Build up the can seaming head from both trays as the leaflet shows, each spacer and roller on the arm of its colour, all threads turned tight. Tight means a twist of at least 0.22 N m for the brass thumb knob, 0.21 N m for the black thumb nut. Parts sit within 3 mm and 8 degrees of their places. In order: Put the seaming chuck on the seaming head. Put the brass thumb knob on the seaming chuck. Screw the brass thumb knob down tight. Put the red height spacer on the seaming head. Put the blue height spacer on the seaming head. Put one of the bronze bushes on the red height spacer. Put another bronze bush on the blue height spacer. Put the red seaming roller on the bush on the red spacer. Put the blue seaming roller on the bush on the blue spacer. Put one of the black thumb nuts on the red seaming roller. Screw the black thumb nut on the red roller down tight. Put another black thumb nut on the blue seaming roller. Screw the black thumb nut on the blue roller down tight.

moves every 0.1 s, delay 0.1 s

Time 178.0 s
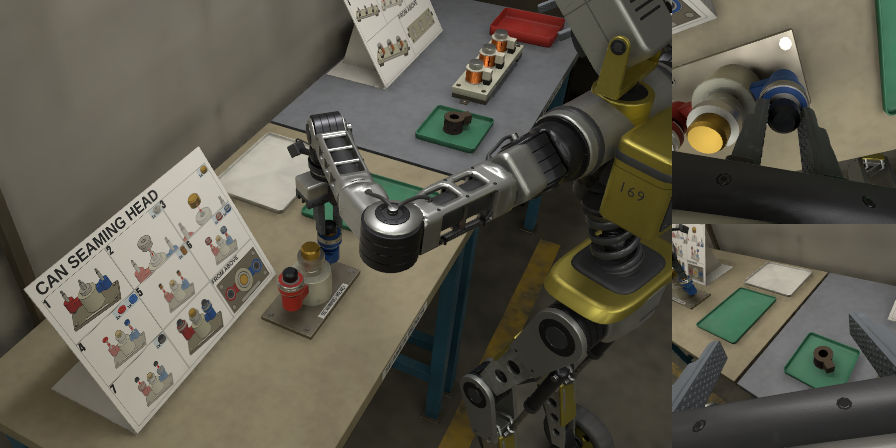C540 R613672624407534487483491598110e705706602 L491722507500600500595500532027e514668439

L500500499500555500500
L500500499500555500500
L500500499500555500500
Re500500499 L500500499500555500500e500503500
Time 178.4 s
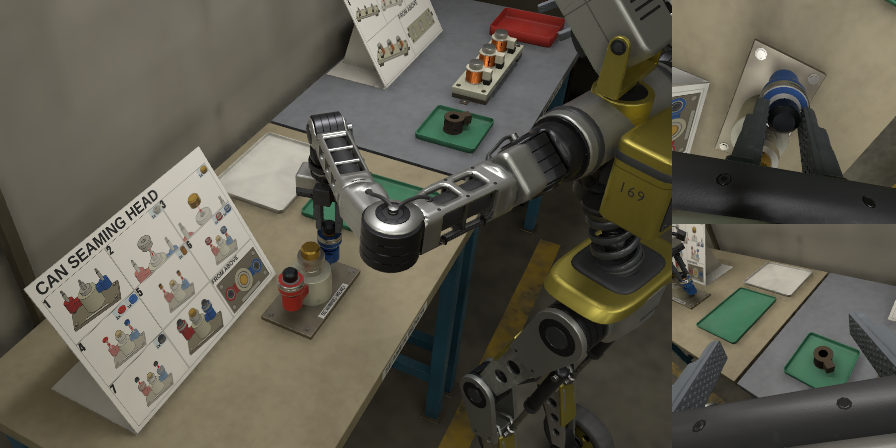C540 R613672624407534487483491598110e705706602 L491722507500600500588500452027e514667439

L499500499500555500500
L499500499500559500500
L499500499500557500500
L499500499500555500500
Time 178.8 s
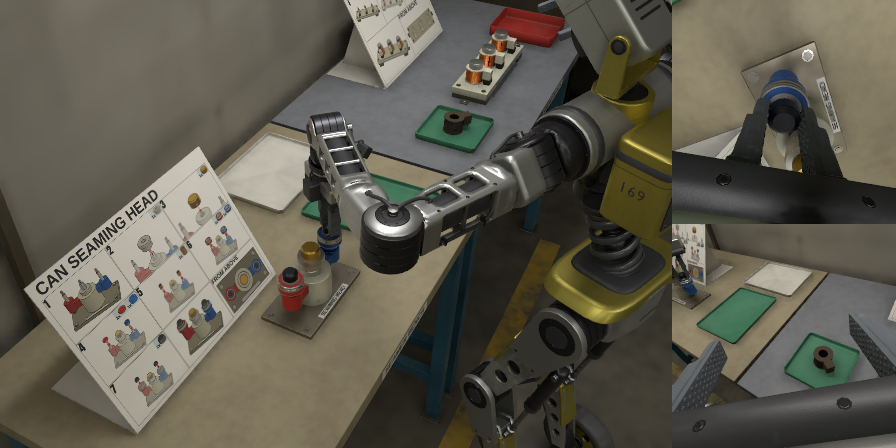C540 R613672624407534487483491598110e705706601 L492722507500600500524500403027e514668439

L499500500500555500500
L499500500501555500500
L499500500501555500500
L499500500500555500500
